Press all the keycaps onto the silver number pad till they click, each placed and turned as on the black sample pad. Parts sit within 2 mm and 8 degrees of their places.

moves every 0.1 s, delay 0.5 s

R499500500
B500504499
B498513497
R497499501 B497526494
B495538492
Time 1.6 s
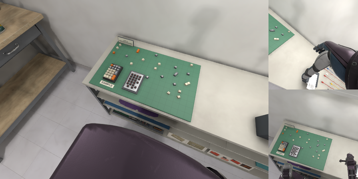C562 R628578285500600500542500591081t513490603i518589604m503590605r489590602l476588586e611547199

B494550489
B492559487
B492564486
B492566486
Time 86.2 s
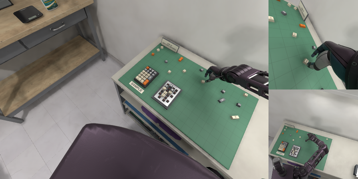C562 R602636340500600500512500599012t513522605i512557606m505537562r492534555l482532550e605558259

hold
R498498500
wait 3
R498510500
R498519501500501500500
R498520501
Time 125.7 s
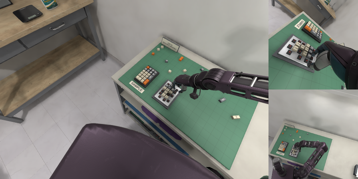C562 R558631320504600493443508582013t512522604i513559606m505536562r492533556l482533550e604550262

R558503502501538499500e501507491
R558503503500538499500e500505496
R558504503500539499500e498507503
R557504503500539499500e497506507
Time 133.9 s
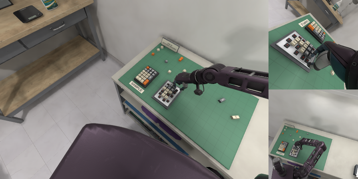C562 R558633323508599493426511566011t513522605i513556606m505536562r492534556l483533550e602552265

Ri499505501
R501506498
R501499498i499506502
R502493498
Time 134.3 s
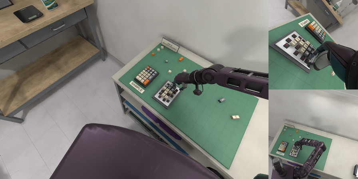C562 R558634324508599493426511566010t513522605i513554604m505536562r492534556l483533550e602553266

R508492495500503501500
R517494490502506502500i500500499
R532498481503511503500i500498499e518496467
R544499474503514503500i500497499
R551501471503516503500i500498500
R552502470504517502500e518511441
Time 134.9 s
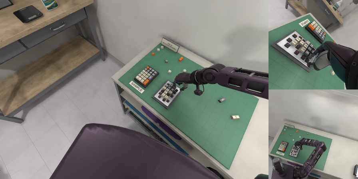C562 R558633323509599492426512566013t513522605i512559606m505536562r492534556l483533550e602552265

R552503470504517502500e513510444
R552502470503517502500
R552503471502517501500
R551503471501517500500
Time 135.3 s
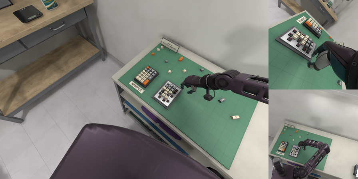C562 R569632317504600495434507575012t513522605i512558605m505536562r492534556l483533550e608551254

R551503472500516500500
R552503471500516500500
R552503471500517500500
R549502473500516499500
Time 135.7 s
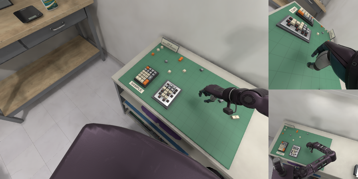C562 R587633308501600499450501587012t513522605i512557605m505536562r492534556l483533550e614554233

R540502478500513499500
R528501484500510499500
R515501492
R505500497
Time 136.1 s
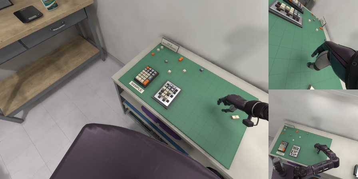C562 R607634297499600500470500596012t513522605i512557605m505536562r492534556l483533550e614555218

hold
hold
hold
hold
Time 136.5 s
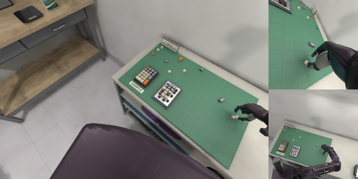C562 R626635287500600500491500600012t513522605i512557605m505536562r492534556l483533550e613555211

hold
hold
R499499501
R498499501
R498499501
R498499501
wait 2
R498510501500501500500
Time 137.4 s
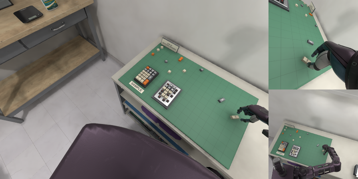C562 R628635286500600500493500600012t513522605i512557605m505536562r492534556l483533550e613555210

R497519502e502505513
R497520502
R499512501t500505500i501495500
R499506499
Rt500505500i500494500
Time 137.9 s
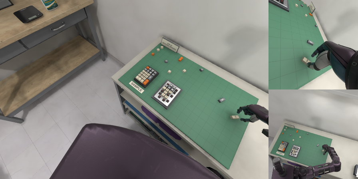C562 R628635286500600500493500600012t513522605i512557605m505536562r492534556l483533550e613555211

Rt500505500i500495500
Rt500501500i500498500
Rt500505498i501494498m500500499r500500499l500500499
Rt500506498m500500497r500500497l500500498
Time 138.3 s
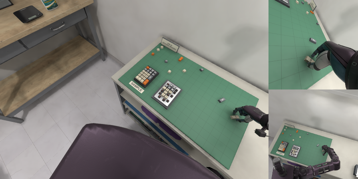C562 R627641287500600500493500600012t513522605i512557605m505536562r492534556l483533550e614557214

Rt500508498i501492498
Rt501508498i501493498m500500497l500500498
Rm500500497r500500498l500500498
R498495501r499500498
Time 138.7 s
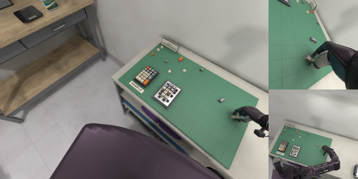C562 R627642287500600500494500600005t513526605i513552606m505536562r492534556l483533550e614557214

R499486501
R493482502499502500500m500500498r500501498l500501499
R484487504499504500500
R473494507500506500500
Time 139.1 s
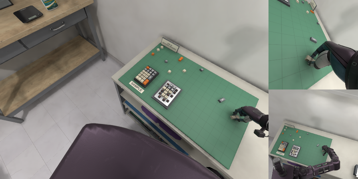C562 R627642287500600500494500600004t512527605i513551606m505536559r492534553l482533548e614557214

R465497510500507500500e499500498
R461496511500509501500
R457496511500510501500
R450496514500512500500
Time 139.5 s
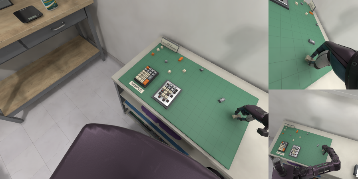C562 R626638287500600500495500600004t513527605i513551606m505537556r492534551l482534546e614555213

R442495517500514500500
R439494520501516500500
R437494520501516500500e499518539
R437494519501516500500
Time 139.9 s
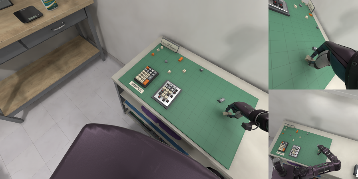C562 R613637290500600499505501600004t513527605i513551606m505537556r492535550l482534546e614555212

R437494518500515500500
R437494518500515500500
R437496518500514501500e479505578
R447498514499512501500e472470591
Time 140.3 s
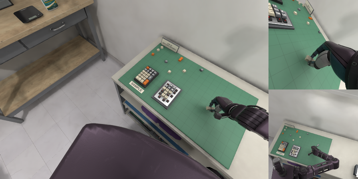C562 R592635297499600500523501597004t513527605i513551606m505537556r492535550l482534546e614560218

R460498512499510499500e466445591
R468499510499509499500e455446580
R464499510500510499500e443456572
R453499513500513499500
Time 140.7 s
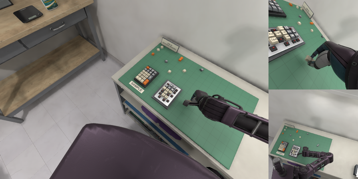C562 R567632303499600500542500591004t513527605i513551606m505537556r492535550l482534546e611568238

R449500514499513499500e422476557
R455502512499511500500e437486538
R471502507e460492520
R487501502500503501500e484500507
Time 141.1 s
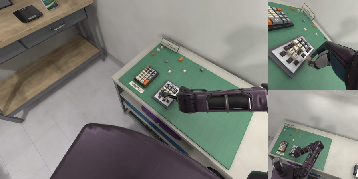C562 R552632308499600500554500584004t513527605i513551606m505537556r492535550l482534546e598554271

hold
R500500499500500500500
R499499500
hold
